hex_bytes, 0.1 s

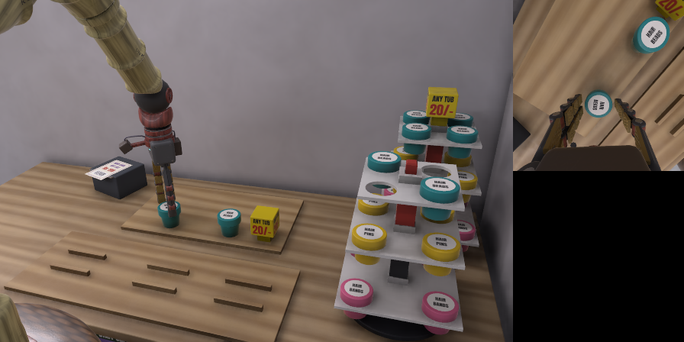R -243 543 969, 0 100 0, 36 0 -93, 68. Base. Camera 618, -2 43 90, 100 4 0

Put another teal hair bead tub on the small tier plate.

80180380C800800800983800800800
